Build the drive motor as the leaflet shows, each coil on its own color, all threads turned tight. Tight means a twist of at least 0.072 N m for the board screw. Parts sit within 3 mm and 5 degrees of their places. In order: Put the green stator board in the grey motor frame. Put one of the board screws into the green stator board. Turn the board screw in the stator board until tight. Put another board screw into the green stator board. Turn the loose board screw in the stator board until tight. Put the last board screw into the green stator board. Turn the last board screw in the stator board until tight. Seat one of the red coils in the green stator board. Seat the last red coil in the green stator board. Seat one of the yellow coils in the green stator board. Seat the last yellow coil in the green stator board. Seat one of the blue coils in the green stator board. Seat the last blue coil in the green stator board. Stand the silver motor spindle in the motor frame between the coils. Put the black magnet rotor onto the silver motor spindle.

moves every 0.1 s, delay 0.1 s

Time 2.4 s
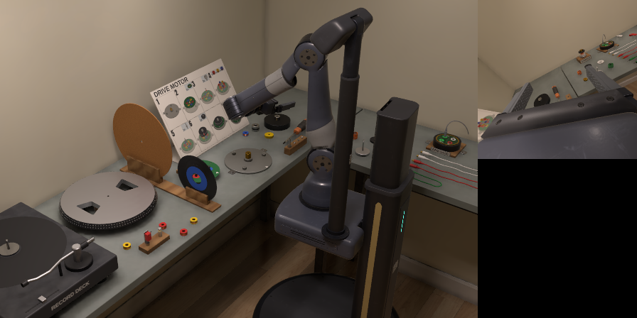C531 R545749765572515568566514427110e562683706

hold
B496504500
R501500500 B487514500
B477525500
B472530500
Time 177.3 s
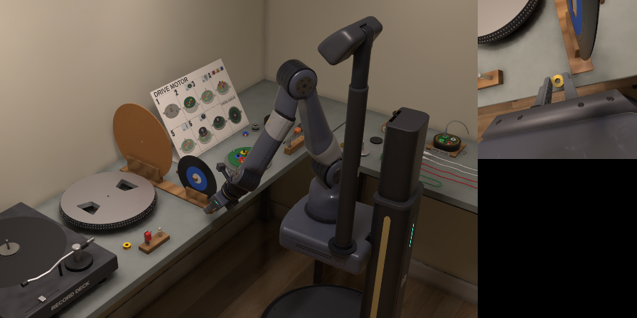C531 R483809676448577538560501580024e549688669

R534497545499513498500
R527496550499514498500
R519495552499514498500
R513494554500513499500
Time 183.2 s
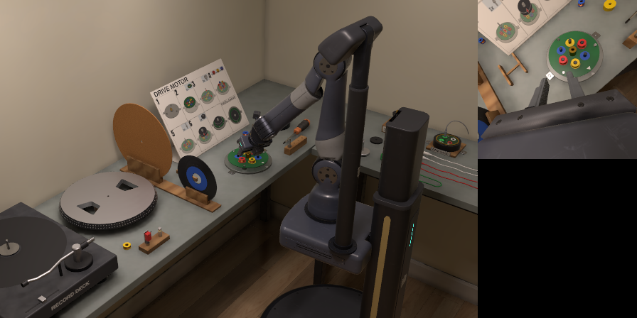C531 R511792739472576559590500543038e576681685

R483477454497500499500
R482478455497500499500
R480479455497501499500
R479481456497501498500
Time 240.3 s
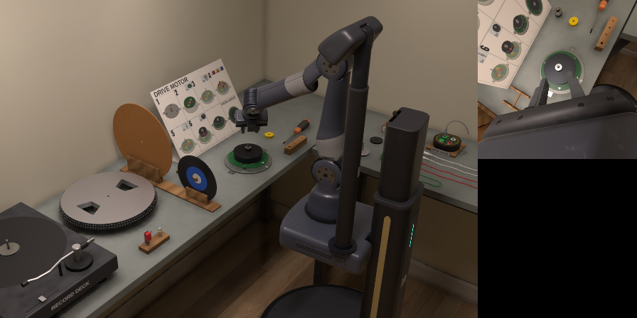C531 R515777753496580560600500507038e578681685

R500500500
hold
hold
hold
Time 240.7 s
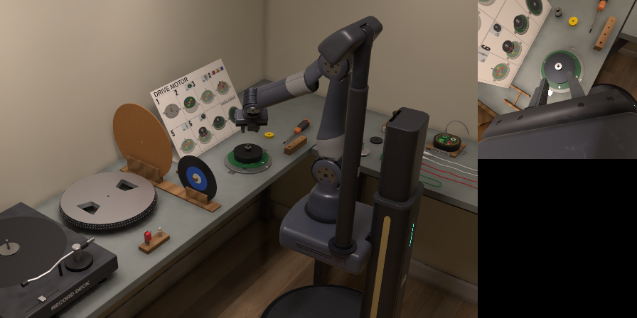C531 R515777752496580560600500507038e579681685

hold
hold
hold
hold
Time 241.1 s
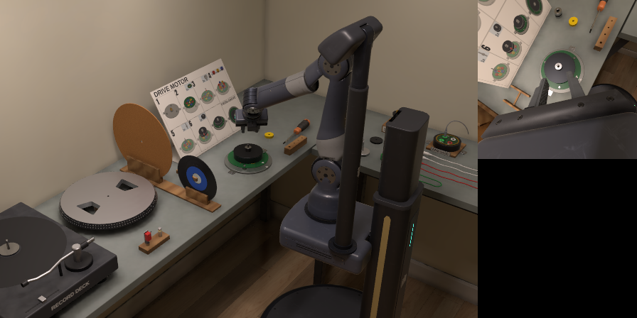C531 R515777752496580560600500507038e579681685

hold
hold
hold
hold
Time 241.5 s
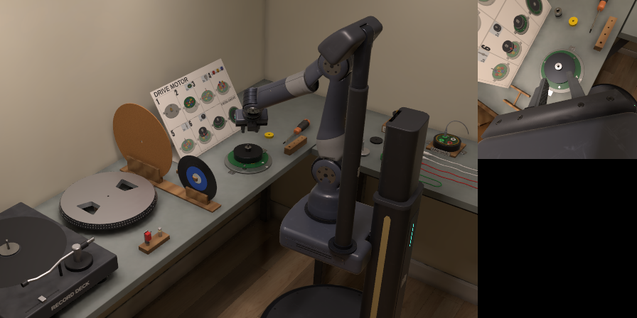C531 R515777752496580560600500507038e578681685

done
